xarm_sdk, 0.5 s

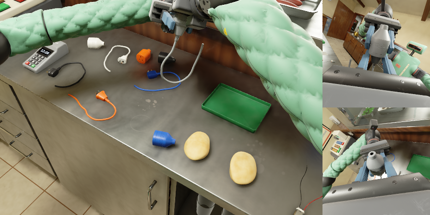R 871 -49 371, 52 63 -57, 58 -75 -30, 41. L 857 -47 341, -70 -68 21, -62 73 30, 35. Camera 321 -343 698, 58 38 -72, 55 -84 0
right.set_servo_cartesian([870.6, -49.1, 371.0, -152.2, -49.7, 16.0])
right.set_gripper_position(318)
left.set_servo_cartesian([857.3, -47.4, 340.6, 55.4, -68.5, -13.1])
left.set_gripper_position(268)

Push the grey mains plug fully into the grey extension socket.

right.set_servo_cartesian([868.6, -47.8, 365.7, -152.6, -49.0, 16.4])
right.set_gripper_position(244)
left.set_servo_cartesian([855.0, -45.1, 332.4, 54.2, -68.1, -11.7])
left.set_gripper_position(195)
